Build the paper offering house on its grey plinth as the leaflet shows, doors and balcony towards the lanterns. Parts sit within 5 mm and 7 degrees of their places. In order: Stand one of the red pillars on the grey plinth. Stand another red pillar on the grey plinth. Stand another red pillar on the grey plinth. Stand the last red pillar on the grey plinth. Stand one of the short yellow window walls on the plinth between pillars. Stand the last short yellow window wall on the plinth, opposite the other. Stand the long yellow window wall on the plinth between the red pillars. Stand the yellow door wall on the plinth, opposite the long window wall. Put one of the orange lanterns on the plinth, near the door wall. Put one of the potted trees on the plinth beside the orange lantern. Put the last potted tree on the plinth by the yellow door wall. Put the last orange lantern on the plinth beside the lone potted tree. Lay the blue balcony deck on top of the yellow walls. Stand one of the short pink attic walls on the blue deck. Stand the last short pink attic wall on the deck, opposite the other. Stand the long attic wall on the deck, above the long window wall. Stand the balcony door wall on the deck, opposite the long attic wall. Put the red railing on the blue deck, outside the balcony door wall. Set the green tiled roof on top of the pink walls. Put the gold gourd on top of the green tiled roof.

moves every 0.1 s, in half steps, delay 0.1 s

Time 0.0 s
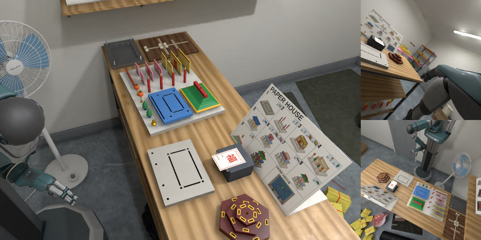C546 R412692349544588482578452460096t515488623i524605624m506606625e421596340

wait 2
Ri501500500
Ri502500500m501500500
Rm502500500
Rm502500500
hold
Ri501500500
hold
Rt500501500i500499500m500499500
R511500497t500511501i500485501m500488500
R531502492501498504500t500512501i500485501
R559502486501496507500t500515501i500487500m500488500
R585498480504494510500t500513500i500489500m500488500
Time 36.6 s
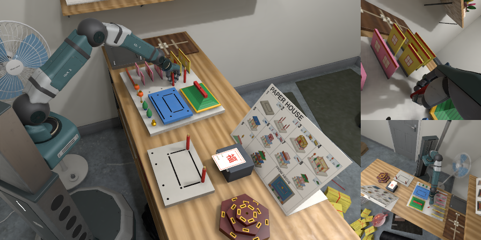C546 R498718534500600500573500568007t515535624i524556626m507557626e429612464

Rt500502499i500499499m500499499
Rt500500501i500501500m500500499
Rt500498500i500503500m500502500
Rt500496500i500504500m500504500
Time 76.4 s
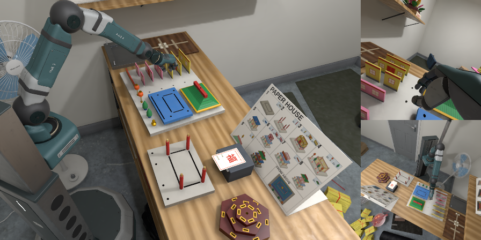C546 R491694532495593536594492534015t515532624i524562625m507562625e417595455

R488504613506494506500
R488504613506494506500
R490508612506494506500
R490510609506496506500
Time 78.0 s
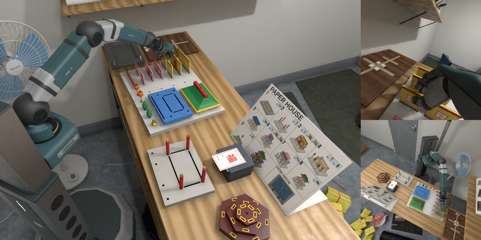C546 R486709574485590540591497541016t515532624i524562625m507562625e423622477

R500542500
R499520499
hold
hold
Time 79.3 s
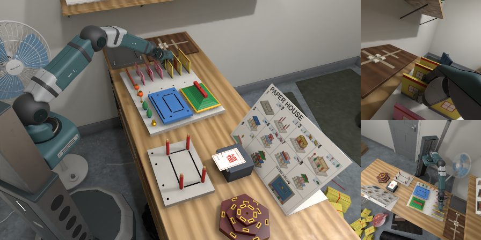C546 R486716574485590540591497541003t515538624i524556626m506556626e424625478

hold
R501498501
R504494501
R503480500
R500464500
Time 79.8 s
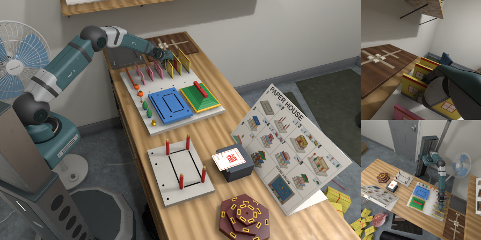C546 R487716574485590540591498540003t515537624i524555625m507555625e424625477

R500444500
R500428500
R501408493
R501398482500502500500
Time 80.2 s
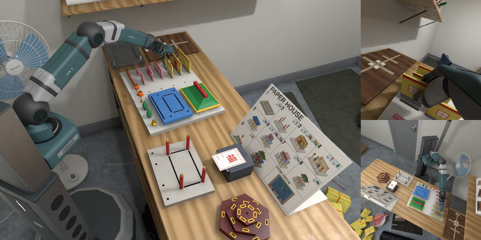C546 R487702574485590540591497540003t515537624i524554625m507555625e421617474

R504406459501506501500
R507424434501510501500
R512450410501512501500
R513474397501514501500
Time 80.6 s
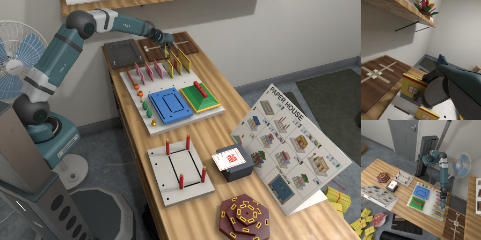C546 R488684563487590542593497535003t515537624i524554625m507555625e417602464

R514492393501516501500
R514500390501516501500
R514504390503516500500
R516504388503518500500
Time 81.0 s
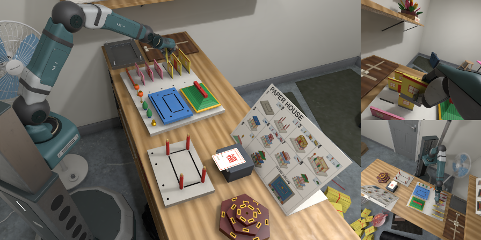C546 R491682540491589546597497524003t515537624i524554625m507555625e414591452

R514504387501518501500
R514502387501520501500
R514502387501520501500
R516504388501520501500
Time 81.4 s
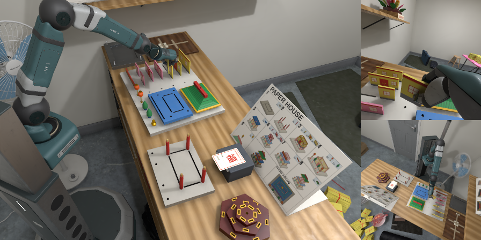C546 R494682517498587549599497510003t515537624i524554625m507555625e411585441

R517504387501522501500
R517502387503522500500
R516502385503522500500
R514502387503524500500
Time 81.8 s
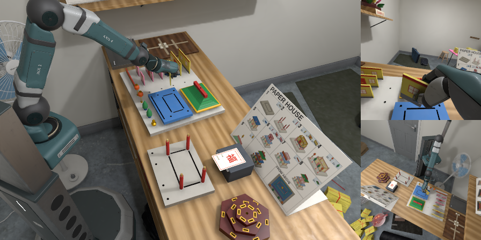C546 R497683494506586550600497494003t515537624i524554625m507555625e407581432

R514502387503524500500
R516502385500524500500
R516502385500524500500
R516504385501526499500
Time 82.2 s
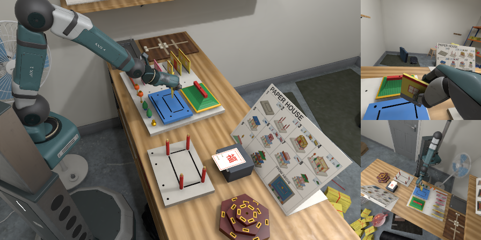C546 R499683470514585550597497477003t515537624i524554625m507555625e404578425

R516504385503528500500
R516504385503528500500
R516502385501526499500
R516502383501526499500
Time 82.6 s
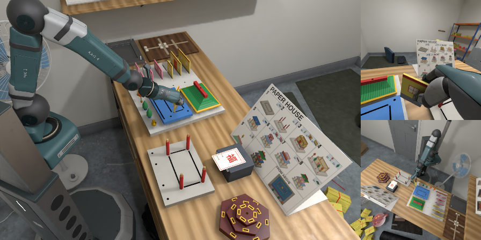C546 R502684447524584549591498458003t515537624i524554625m507555625e403577419

R516502383501528499500
R514502384501528499500
R513504383501528499500
R513508383501526499500
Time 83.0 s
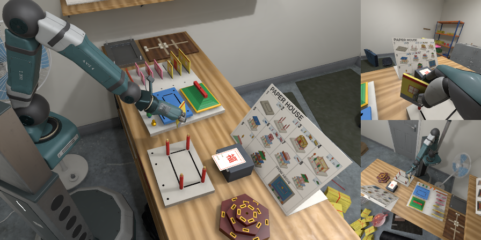C546 R505684424535583544581498441003t515537624i524554625m507555625e403578414

R513522388501526499500
R513540397501524499500
R510566417500518497500
R507582439500512497500
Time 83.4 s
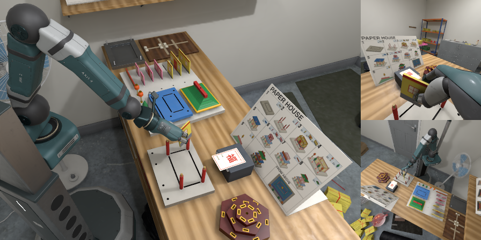C546 R508690403543582539569498428003t515537624i524554625m507555625e412581409

R504576465499508499500
R500556483
R497530492
R499510496
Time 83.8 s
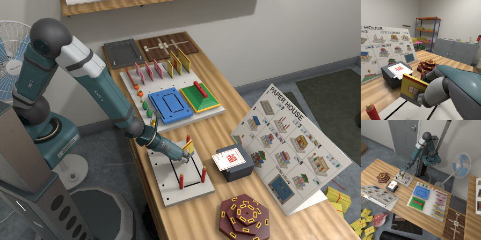C546 R509704397545581537566497425003t515537624i524554625m507555625e422587405

hold
hold
hold
B506500500
B514500500
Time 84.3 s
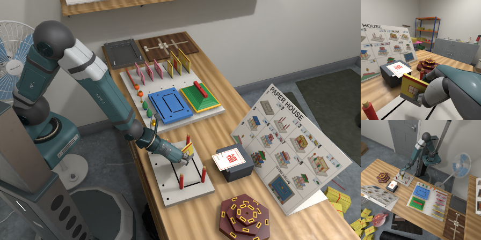C546 R509704396545581537566497425003t515537624i524554625m507555625e422587406

B515500500
hold
hold
hold
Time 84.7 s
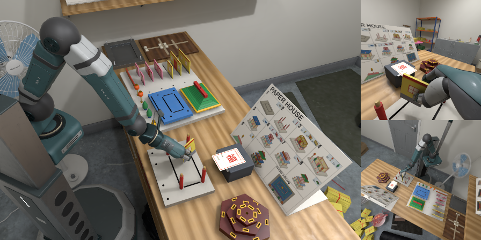C546 R511704401545581537566497425003t515537624i524554625m507555625e424587409

hold
hold
hold
hold
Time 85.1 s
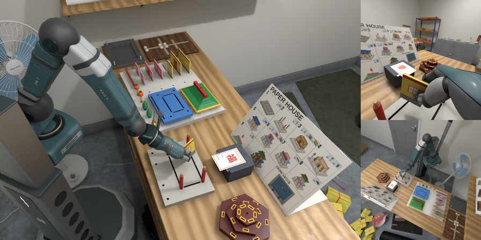C546 R511704400545581537566497425003t515537624i524554625m507555625e424587409

hold
R503508500503502500500
R506518497504504501500
R506528497504504501500
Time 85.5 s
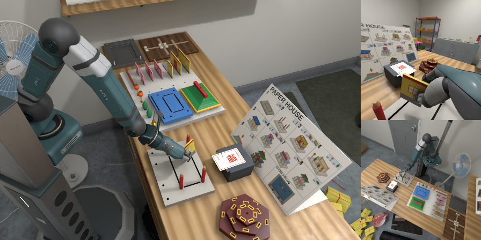C546 R511705400545581537565498424003t515537624i524554625m507555625e426588409

R501530499
R500526500501502501500
R500520500
R500512500504504496500
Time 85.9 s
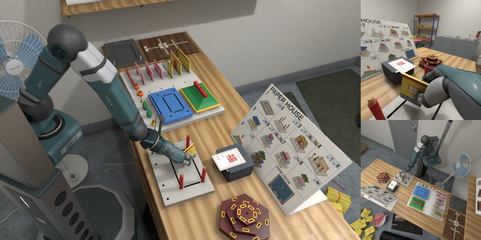C546 R512711400545581538564500423003t515537624i524554625m507555625e430592408

R499506499507508490500
R497504500511512486500
R500506500514514480500
R500506500517514477500
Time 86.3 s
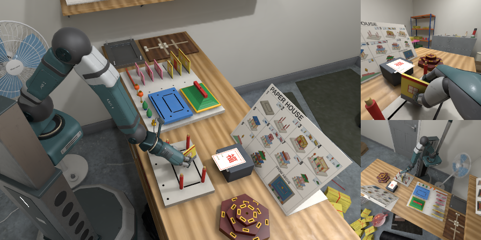C546 R512712400554574540559501419003t515537624i524554625m507555625e433594407

R500508500517514477500
R500508500516512476500
R500508500514510475500
R501508501514510475500
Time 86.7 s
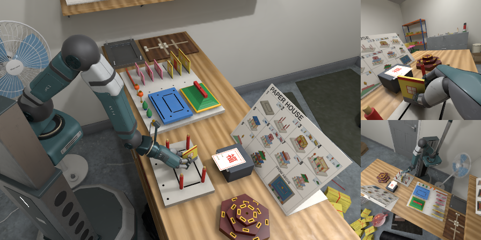C546 R512713400569559542551501414003t516537624i524554625m507555625e439600406

R500508503516508473500
R501508501516508473500
R503510500514506475500
R501508499513504479500
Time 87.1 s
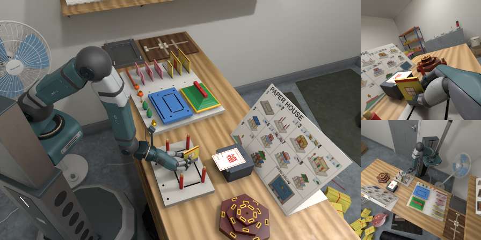C546 R513714400581539543546501411003t516537624i524554625m507555625e446609405

R500506500509504483500
R500504500504502490500
hold
R500494500
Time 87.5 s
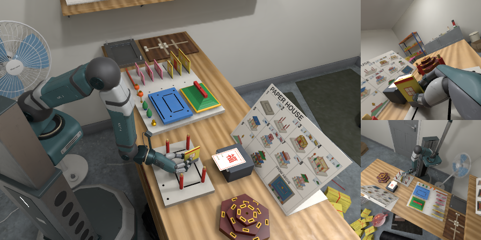C546 R513714400586529543545501410003t516537624i524554625m507555625e449614404

R500488500
R500490500
hold
hold
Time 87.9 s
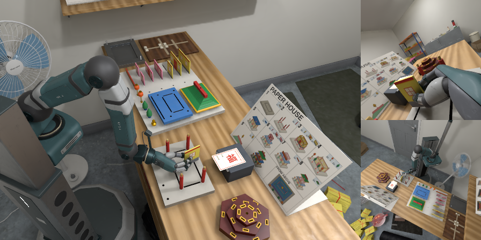C546 R513713400586529543545501410003t516537624i524554625m507555625e448612405

R497500500503500494500
R496498499504502490500
R493500496506502486500
R490500496507504482500
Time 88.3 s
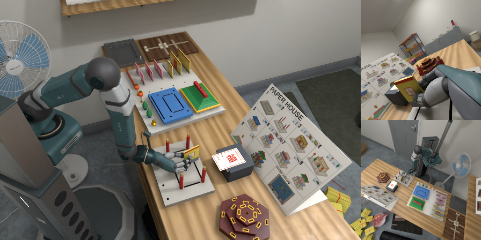C546 R513712400587524543544501410003t515537624i524554625m507555625e450615404

R492502497509502483500
R493502499507502484500
R496508499
R499514499503500494500
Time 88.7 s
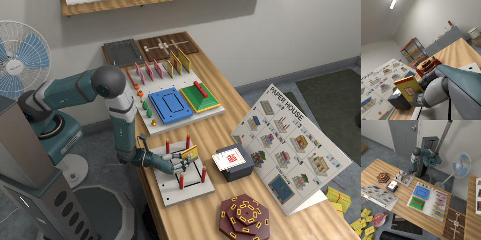C546 R511713399590512542542501409003t515537624i524554625m507555625e453621403

R504512501503500494500
R507510504504500493500
R510508504504498490500
R508510506506498492500
